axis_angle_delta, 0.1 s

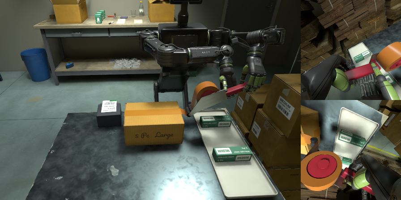R 529 114 211, 96 -26 -10, -4 25 -97, 16, tips 17 29 125, 21 61 126, 4 60 126, -12 58 120, -27 56 109. L 535 188 241, -2 -22 -98, -100 0 2, 28, tips 15 -23 124, 21 -66 125, 4 -66 124, -13 -62 121, -28 -64 109. Base. Camera 1319 -288 680, -85 6 -53, 7 100 0

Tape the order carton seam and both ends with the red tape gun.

right position: 0.0 -0.1 0.1; rotation: 0.28 -0.96 0.02 0.5; gripper: 0.1; thumb: -0.2 2.8 -1.1; index: -0.1 -2.0 -0.8; middle: 0.0 -0.6 -0.2; ring: 0.1 -0.6 -0.2; little: 0.2 -0.3 -0.1
left position: -0.1 0.0 -0.4; rotation: 0.34 0.66 0.67 0.3; gripper: 1.4; thumb: 0.3 -3.0 -1.1; index: -0.1 1.5 -0.5; middle: 0.0 0.7 -0.2; ring: 0.0 0.2 -0.1; little: 0.0 -0.1 0.0
base: 0.0 0.0 0.0
